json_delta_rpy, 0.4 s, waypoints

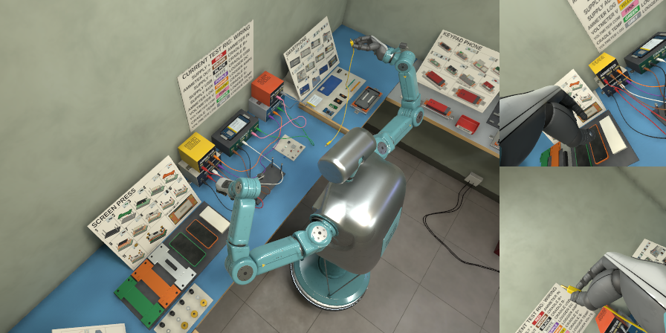R 396 -477 531, 70 71 9, 71 -70 0, 1, tips 17 34 124, 16 55 125, 6 45 63. L 469 309 305, 1 -3 -100, -100 -7 0, 11, tips 15 -28 125, 15 -66 125, 6 -43 74. Base. Camera 38 742 1474, 32 -43 -85, -81 -59 -1

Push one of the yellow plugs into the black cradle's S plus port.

{"right": {"position": {"x": 23.6, "y": -7.4, "z": -24.9}, "rotation": {"roll": -1.9, "pitch": 2.0, "yaw": -0.5}, "grip": 0.00, "thumb": {"thumb_x": 1.3, "thumb_y": 8.3, "thumb_z": -2.4}, "index": {"index_x": 1.4, "index_y": -8.6, "index_z": -2.5}, "middle": {"middle_x": 0.0, "middle_y": 0.0, "middle_z": -1.0}}, "left": {"thumb": {"thumb_x": -0.5, "thumb_y": -0.2, "thumb_z": -0.8}, "index": {"index_x": 0.0, "index_y": 0.8, "index_z": -0.1}, "middle": {"middle_x": -0.1, "middle_y": -0.1, "middle_z": 0.2}}, "base": {"forward": 0.0, "left": -0.2, "turn_left": 0.0}}
